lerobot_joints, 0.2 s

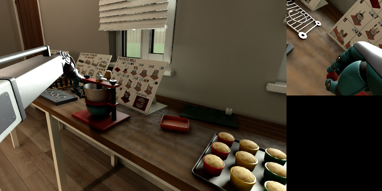R joints -44 96 306 -28 -71 51, 726 552 62, 0 0 -100, 100 -6 0, 11, tips 15 34 122, 24 60 122, 6 62 123, -8 28 64, -17 31 56. Torso joints 545. Base. Camera 226 -151 331, 81 50 -30, 53 -85 4
{"j1.pos": -43.7, "j2.pos": 95.7, "j3.pos": 305.7, "j4.pos": -27.6, "j5.pos": -70.9, "j6.pos": 50.8, "grip.pos": 12, "thumb_x.pos": 15.2, "thumb_y.pos": 34.5, "thumb_z.pos": 121.5, "index_x.pos": 24.0, "index_y.pos": 59.7, "index_z.pos": 122.3, "middle_x.pos": 5.9, "middle_y.pos": 61.9, "middle_z.pos": 122.6, "ring_x.pos": -7.6, "ring_y.pos": 28.3, "ring_z.pos": 64.4, "little_x.pos": -16.5, "little_y.pos": 31.3, "little_z.pos": 56.5, "t1.pos": 544.5, "forward.pos": 0.0, "left.pos": 0.0, "turn_left.pos": 0.0}

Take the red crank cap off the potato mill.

{"j1.pos": -43.7, "j2.pos": 93.3, "j3.pos": 302.7, "j4.pos": -28.0, "j5.pos": -68.5, "j6.pos": 52.1, "grip.pos": 0, "thumb_x.pos": 15.3, "thumb_y.pos": 42.6, "thumb_z.pos": 118.6, "index_x.pos": 23.0, "index_y.pos": 57.4, "index_z.pos": 121.3, "middle_x.pos": 6.0, "middle_y.pos": 55.5, "middle_z.pos": 119.9, "ring_x.pos": -7.9, "ring_y.pos": 28.4, "ring_z.pos": 63.8, "little_x.pos": -15.9, "little_y.pos": 31.4, "little_z.pos": 57.3, "t1.pos": 544.6, "forward.pos": 0.0, "left.pos": 0.0, "turn_left.pos": 0.0}
